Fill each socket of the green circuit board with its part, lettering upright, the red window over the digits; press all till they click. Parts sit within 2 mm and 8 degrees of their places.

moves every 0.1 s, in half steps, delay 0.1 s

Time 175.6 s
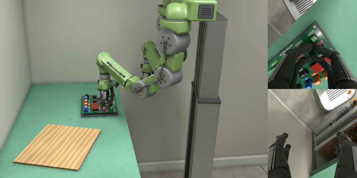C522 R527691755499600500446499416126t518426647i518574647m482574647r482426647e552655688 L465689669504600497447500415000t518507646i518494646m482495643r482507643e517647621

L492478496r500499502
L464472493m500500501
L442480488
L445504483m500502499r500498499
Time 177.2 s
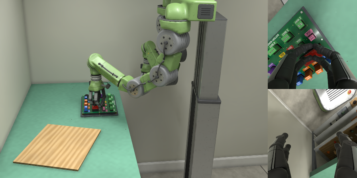C522 R526692756500600500446500416126t518426647i518574647m482574647r482426647e552655688 L454689666506600496447500415000t518507646i518494646m482495644r482507644e509644623

L460462473
L456480461
L457492460
L467504468r500496499
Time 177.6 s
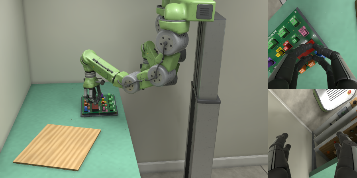C522 R526691755500600500446500416126t518426647i518574647m482574647r482426647e552655688 L445684660509599495447500415000t518507646i518494646m482494646r482507645e502639622

L478510479m500503499
L490512490
L499512496
L509520495
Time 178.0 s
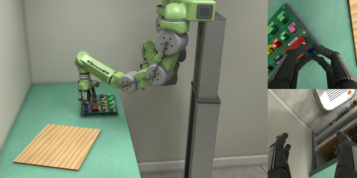C522 R526692756500600500446500416126t518426647i518574647m482574647r482426647e552655688 L441686657509599494447500415000t518507646i518494646m482494646r482507646e501639622

L517530492
L518542488
L517550489
L517550489r500497500
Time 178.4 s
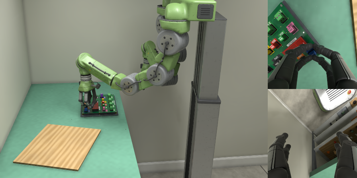C522 R526691756500600500446500416126t518426647i518574647m482574647r482426647e552655688 L442687656506600496447499415000t518507646i518494646m482495644r482507644e502641621

L515542490m500502501
L506510495
L498478504
L493472529r500497501
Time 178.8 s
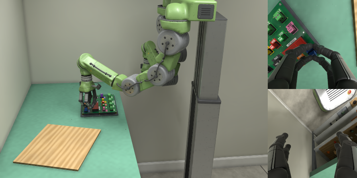C522 R526692756500600500446500416126t518426647i518574647m482574647r482426647e552655688 L442687656506600496447499415000t518507646i518494646m482495644r482507644e502641621

L491480556
L497498557
L498506542
L499510521
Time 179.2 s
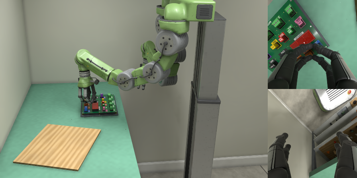C522 R526692756500600500446500416126t518426647i518574647m482574647r482426647e552655688 L440684666509599494447500415000t518507646i518494646m482494646r482507646e497636628

L501514504
L509522492m500503499
L514530489r500497499
L517542486
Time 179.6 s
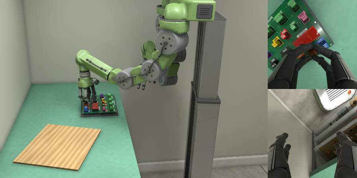C522 R526691756500600500446500416126t518426647i518574647m482574647r482426647e552655688 L440686668508600495447500415000t518507646i518494646m482494645r482507645e497637628

L516550487
L516550487
L514542489
L505510493
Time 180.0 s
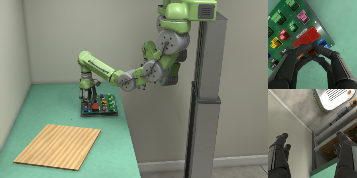C522 R527691756499600500446499416126t518426647i518574647m482574647r482426647e552655688 L440687668504600497447499415000t518507646i518494646m482494644r482507644e499639627

L495478504495500491500
L476472540504500505500
L459476574513500520500
L464496577516500523500
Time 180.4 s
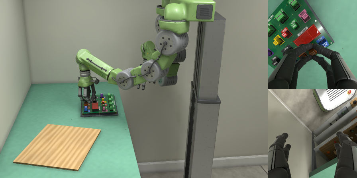C522 R525692756500600500446500416126t518426647i518574647m482574647r482426647e552655688 L438684671505600497447500415000t518507646i518494646m482494646r482507646e497636629

L474506560513500520500
L485508532508500514500
hold
hold
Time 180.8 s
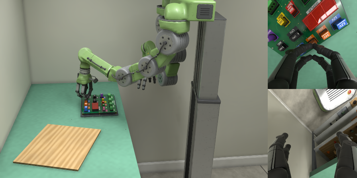C522 R526692756500600500446500416126t518426647i518574647m482574647r482426647e552655688 L431685684492600505447500415000t518507646i518494646m482494646r482507646e496635634

hold
hold
hold
L502504499
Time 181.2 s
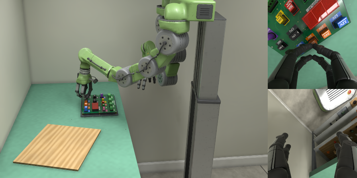C522 R526692756500600500446500416126t518426647i518574647m482574647r482426647e552655688 L431685684491599505447500415000t518507646i518494646m482494646r482507646e497635634

L500510497m500504499r500496499
L502522496
L502530496t500498499
L503544495t500493497i500510496m500511495r500489495
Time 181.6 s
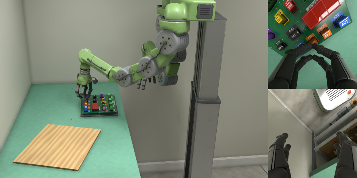C522 R526691755500600500446500416126t518426647i518574647m482574647r482426647e552655688 L431686684491599506447500415000t518506646i518494646m482494646r482507646e496635634

L503554495t500488495i500517492m500518491r500482491
L503554495t500487494i500518491m500519490r500481490
L505546493
L505514496i500518492
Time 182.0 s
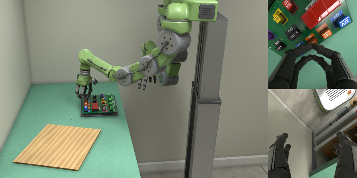C522 R527691755499600500446500416126t518426647i518574647m482574647r482426647e552655688 L430687684490599505447499415000t519505644i518495644m482495646r482506646e496634634

L504482502
L501474527508500509500t500487495
L499476550515500522500i500519491m500519490r500481490
L504494550515500522500
